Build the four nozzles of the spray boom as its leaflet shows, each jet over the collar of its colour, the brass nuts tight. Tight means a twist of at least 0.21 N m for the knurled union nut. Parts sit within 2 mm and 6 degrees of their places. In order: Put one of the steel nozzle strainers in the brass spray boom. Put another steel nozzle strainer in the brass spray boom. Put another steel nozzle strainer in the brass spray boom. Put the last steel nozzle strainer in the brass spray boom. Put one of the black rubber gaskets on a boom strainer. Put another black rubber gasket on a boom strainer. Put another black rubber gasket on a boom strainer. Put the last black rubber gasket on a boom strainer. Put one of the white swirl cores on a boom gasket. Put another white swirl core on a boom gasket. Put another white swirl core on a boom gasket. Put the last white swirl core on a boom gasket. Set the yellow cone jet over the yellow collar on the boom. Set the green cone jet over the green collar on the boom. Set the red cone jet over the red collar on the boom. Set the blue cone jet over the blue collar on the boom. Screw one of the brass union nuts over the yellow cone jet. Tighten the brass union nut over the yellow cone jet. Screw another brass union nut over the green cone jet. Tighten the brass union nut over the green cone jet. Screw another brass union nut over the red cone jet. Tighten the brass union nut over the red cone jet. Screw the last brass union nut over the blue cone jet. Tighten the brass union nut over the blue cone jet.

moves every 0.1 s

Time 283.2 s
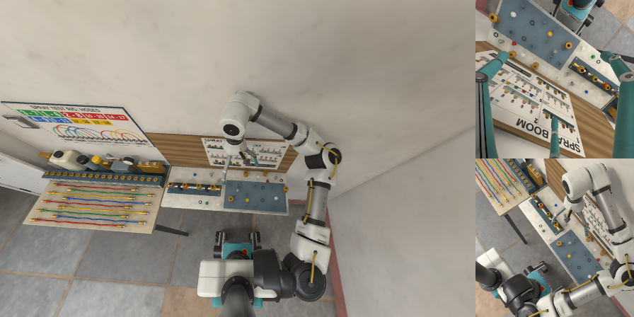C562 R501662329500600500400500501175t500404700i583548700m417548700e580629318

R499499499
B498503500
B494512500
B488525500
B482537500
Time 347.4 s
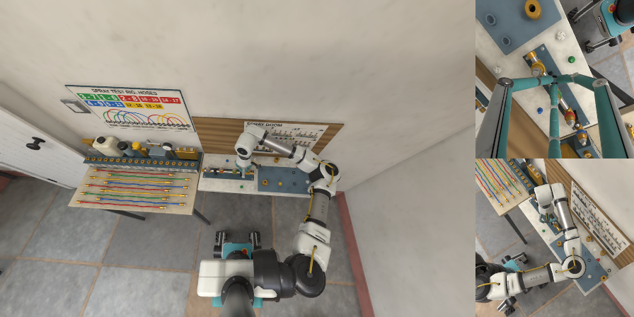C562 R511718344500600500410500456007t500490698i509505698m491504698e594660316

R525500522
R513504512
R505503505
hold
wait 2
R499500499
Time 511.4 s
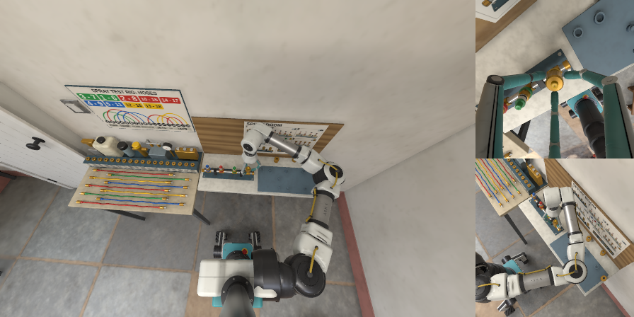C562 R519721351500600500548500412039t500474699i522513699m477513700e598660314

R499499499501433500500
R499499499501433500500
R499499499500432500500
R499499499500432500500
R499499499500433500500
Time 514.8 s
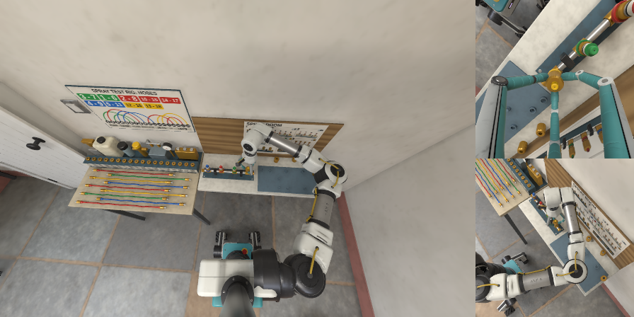C562 R518722351500600500482500598026t500481698i517510699m483510699e599658314

R499500499500542500500
R499500499500558500500t500515495i480489492m520487492
R499500499500564500500t500517495i478488491m523485491
R499499499500565500500t500519493i475486489m526483489
R499499499500566500500t500520493i474486488m527483488
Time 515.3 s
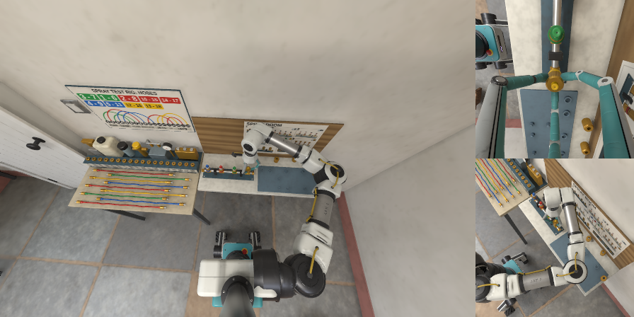C562 R518722351499600500561500580026t500481698i517509699m483510699e599659314

R499499499500566500500
R499499499500566500500t500513496i482491493m518487493
R499499499500566500500
R499499499500566500500
R499499499500566500500i481490493
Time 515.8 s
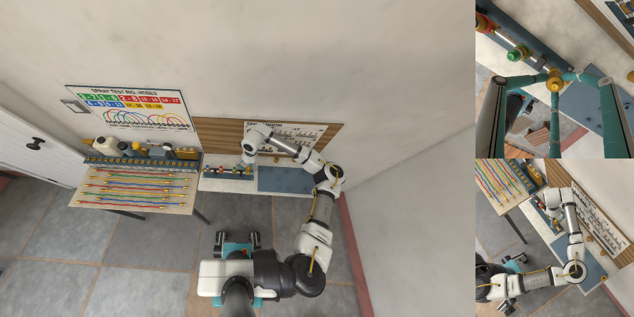C562 R518722351500600500600500497026t500481698i517510699m483510699e599660314

R499499498500566500500e501500500
R499499498500566500500
R499499498500566500500
R499499498500566500500t500516496i478489492m521485492
R499499499500566500500t500518494i475488490m523484490
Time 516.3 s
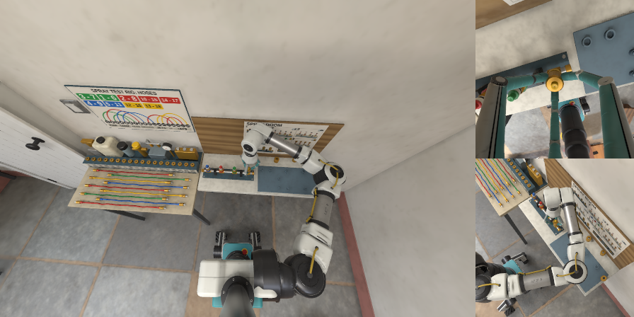C562 R519722350500600500555500417026t500480699i517509699m483510699e599660313

R498499499500566500500t500521493i472487488m526483489
R498499499500566500500t500514496i480492493m517487494
R498499499500566500500
R499499499500564500500t500515496i478492492m518486493
R499499499500553500500t500518494i475491490m520484491
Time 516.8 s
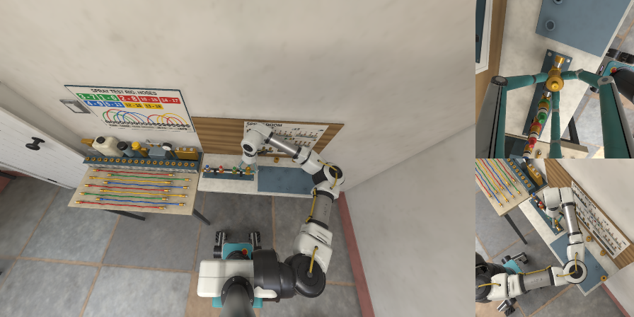C562 R518722350500600500466500406026t500480699i518507699m485511699e598661314

R499499499500540500500t500520493i471490489m522481490
R499499499500530500500t500521493i469491488m522479489
R499499498499526500500i468492488m520477489
R499499498499525500500i468493488
R499499498500525500500
